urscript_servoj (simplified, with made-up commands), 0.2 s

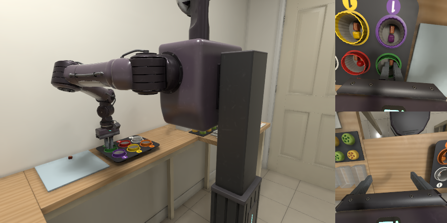R joints 114 61 -120 110 -77 8 139, 445 -300 142, 0 1 -100, 3 100 1, 110. L joints 90 24 -112 82 -68 3 146, 522 120 36, 0 0 -100, 3 100 0, 11. Torso joints 790. Base. Camera -316 565 442, 66 -71 -23, -74 -68 -2
right: servoj([1.9815, 1.0587, -2.0945, 1.9178, -1.3468, 0.1309, 2.4244])
right: rq_move(1)
left: servoj([1.5772, 0.4189, -1.9530, 1.4254, -1.1927, 0.0554, 2.5554])
left: rq_move(229)
set_torso([0.790])
set_base([0.000, 0.000, 0.0000])

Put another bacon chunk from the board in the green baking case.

left: servoj([1.5769, 0.4176, -1.9526, 1.4251, -1.1927, 0.0554, 2.5561])
left: rq_move(220)
set_base([0.000, 0.000, -0.0005])
